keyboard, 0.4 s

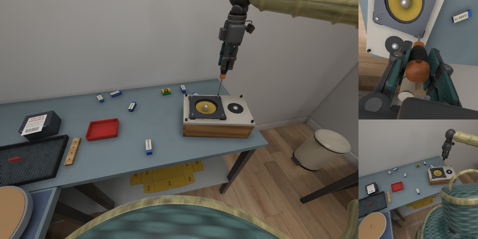R 201 270 599, 0 100 -1, -1 1 100, 30. Base. Head 3 46. Camera 569, 0 72 70, 100 0 0

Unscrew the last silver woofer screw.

> d1 e45 x9
